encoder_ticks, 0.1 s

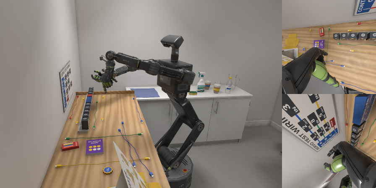R joints 65 64 -72 97 -50 -8 -65, 645 -274 339, 64 46 61, 65 10 -75, 13, tips 15 27 125, 15 67 125, 6 44 74, -10 40 66, -22 39 60. L joints 107 2 -90 31 92 -100 53, 604 64 325, -44 -19 -87, -80 -35 48, 71, tips 15 12 123, 15 -105 124, 6 -44 75, -10 -40 67, -21 -39 60. Torso joints 440. Base. Camera 1013 1383 781, -42 -84 -35, -90 43 3
2790,2774,1227,3154,1481,1952,1306,13,15,27,125,15,67,125,6,44,74,-10,40,66,-22,39,60,3266,2070,1020,2405,3099,915,2647,71,15,12,123,15,-105,124,6,-44,75,-10,-40,67,-21,-39,60,440,0,0,2048

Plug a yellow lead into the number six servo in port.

2794,2774,1223,3155,1484,1950,1304,14,15,27,125,15,67,126,6,44,74,-10,40,66,-21,39,60,3266,2072,1021,2408,3099,915,2648,71,15,12,122,15,-106,123,6,-44,75,-10,-40,66,-21,-39,60,440,-3,-25,2058
